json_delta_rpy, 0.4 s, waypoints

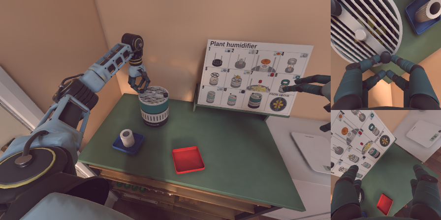R 555 -148 1185, 63 11 -77, -36 -84 -41, 112, tips 19 -66 131, 19 66 131, -19 66 131, -19 -66 131. L 541 466 1022, 0 0 -100, -91 42 0, 19, tips 18 17 131, 19 -18 131, -19 -7 127, -19 8 127. Base. Head 32 44. Camera 124 45 1415, 61 38 -69, 53 -85 0

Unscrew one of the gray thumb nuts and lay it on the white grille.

{"right": {"position": {"x": 0.0, "y": -0.3, "z": -0.1}, "rotation": {"roll": 0.1, "pitch": 0.0, "yaw": 0.0}, "thumb": {"thumb_x": 0.0, "thumb_y": 0.2, "thumb_z": 0.1}, "index": {"index_x": 0.0, "index_y": -0.2, "index_z": 0.1}, "middle": {"middle_x": 0.0, "middle_y": -0.2, "middle_z": 0.1}, "ring": {"ring_x": 0.0, "ring_y": 0.3, "ring_z": 0.1}}, "left": {"position": {"x": 0.3, "y": -0.8, "z": 2.9}, "rotation": {"roll": 0.0, "pitch": 0.1, "yaw": 0.2}, "grip": 0.03, "thumb": {"thumb_x": 0.0, "thumb_y": -7.9, "thumb_z": -3.0}, "index": {"index_x": -1.0, "index_y": 12.0, "index_z": -4.0}, "middle": {"middle_x": 0.0, "middle_y": -1.1, "middle_z": 0.2}, "ring": {"ring_x": 0.0, "ring_y": 1.0, "ring_z": 0.0}}, "head": {"pan": -0.1, "tilt": 0.0}}
